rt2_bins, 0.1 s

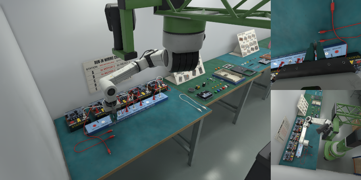R 644 193 136, 1 0 -100, 7 100 0, 12. Base. Camera -74 448 812, 73 -43 -53, -54 -84 -5

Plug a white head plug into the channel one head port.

0 141 133 128 126 108 119 255 128 128 128
